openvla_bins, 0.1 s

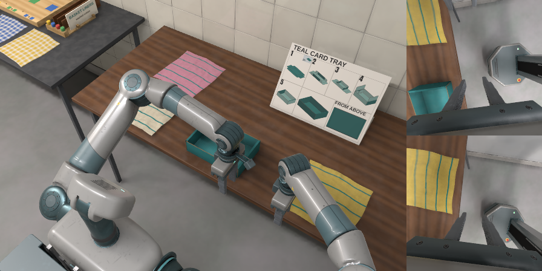R 255 255 1212, 3 64 77, -58 64 -51, 48. L 85 167 1294, 4 64 77, -57 64 -51, 50. Base. Camera 1257, -4 -64 -77

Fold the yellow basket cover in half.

128 128 128 128 128 128 95 128 128 128 128 128 128 99 129 127 128
